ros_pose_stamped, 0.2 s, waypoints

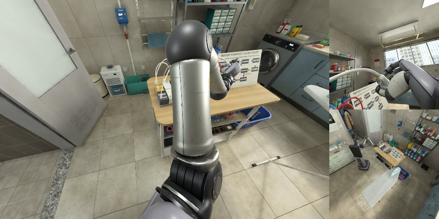R 146 -682 1132, 43 -88 -19, -64 -45 63, 3, tips 15 28 90, 16 48 92, 6 38 53, -8 36 47. Base. Head -55 48. Camera 95 -67 1384, 39 -55 -74, -82 -58 0
pose: {position: {x: 0.1457, y: -0.6822, z: 1.1323}, orientation: {x: 0.755, y: -0.160, z: 0.394, w: 0.499}}
gripper: {position: 0.0025}
thumb: {thumb_x: 0.0145, thumb_y: 0.0277, thumb_z: 0.0905}
index: {index_x: 0.0158, index_y: 0.0475, index_z: 0.0917}
middle: {middle_x: 0.0056, middle_y: 0.0380, middle_z: 0.0530}
ring: {ring_x: -0.0083, ring_y: 0.0359, ring_z: 0.0474}
base: {forward: 0.0000, left: 0.0000, turn_left: 0.000}
head: {pan: -0.956, tilt: 0.836}

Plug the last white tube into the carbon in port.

pose: {position: {x: 0.1733, y: -0.6754, z: 1.1304}, orientation: {x: 0.756, y: -0.156, z: 0.397, w: 0.497}}
gripper: {position: 0.0000}
thumb: {thumb_x: 0.0183, thumb_y: 0.0444, thumb_z: 0.0823}
index: {index_x: 0.0190, index_y: 0.0316, index_z: 0.0804}
middle: {middle_x: 0.0056, middle_y: 0.0380, middle_z: 0.0533}
ring: {ring_x: -0.0082, ring_y: 0.0356, ring_z: 0.0477}
base: {forward: -0.0003, left: -0.0003, turn_left: 0.000}
head: {pan: -0.955, tilt: 0.836}
